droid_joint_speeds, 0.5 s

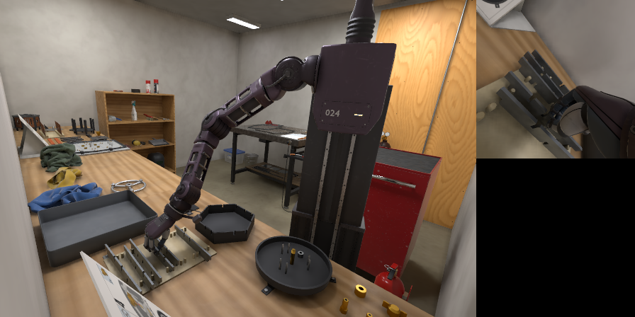R joints -3 58 -43 74 -9 -28 86, 343 -467 33, -2 -18 -98, 94 -34 4, 0, tips 12 34 104, 20 45 105, 5 45 105, -8 34 48, -17 32 46. Torso joints 926. Base. Camera 796 7 521, -87 -40 -27, -43 90 6

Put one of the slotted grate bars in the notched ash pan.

[-0.08, 0.26, 0.01, 0.36, 0.15, -0.16, 0.02, 1.00, 0.000, 0.000, 0.000, 0.000, 0.000, 0.000, 0.000, 0.000, 0.000, 0.000, 0.000, 0.000, 0.000, 0.000, 0.000, 0.001, 0.000, 0.000, 0.000]
